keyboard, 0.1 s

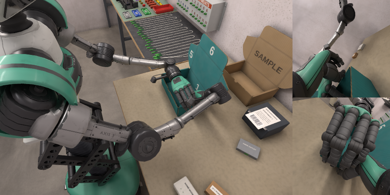R 203 666 483, 0 100 -9, -29 9 95, 17, tips 15 32 123, 21 65 125, 4 64 123, -13 62 121, -27 64 109. L 154 601 454, 43 63 -64, 12 66 74, 16, tips 14 -34 123, 21 -66 125, 4 -66 125, -13 -66 121, -27 -68 109. Base. Camera 693, -3 76 65, 100 4 0

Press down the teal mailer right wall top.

R> r1 z11 ring 0 2 1 little 0 1 0 L> z39 thumb 1 1 -1
